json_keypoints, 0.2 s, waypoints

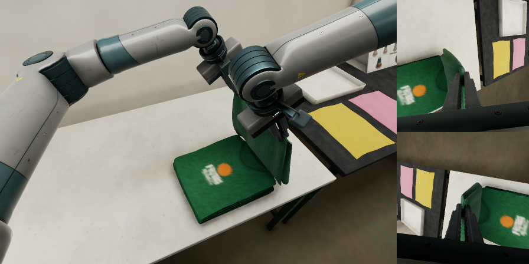R 478 -221 345, 22 -50 -84, -34 77 -55, 8. L 679 -133 345, 22 -50 -84, 34 -77 55, 8. Base. Head 0 48. Camera 136 -1 738, 67 0 -75, 0 -100 0
{"right": {"points": [451.4, -161.5, 445.2, 482.7, -232.1, 352.2, 473.4, -210.9, 337.1]}, "left": {"points": [652.8, -72.4, 444.9, 683.9, -143.2, 352.2, 674.6, -122.1, 337.0]}, "base": [0.0, 0.0, 0.000], "head": [0.001, 0.838]}

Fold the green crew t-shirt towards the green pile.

{"right": {"points": [448.0, -154.1, 444.5, 478.4, -223.5, 350.5, 469.2, -202.6, 336.0]}, "left": {"points": [649.3, -64.5, 443.8, 679.8, -134.0, 350.0, 670.8, -113.4, 335.6]}}
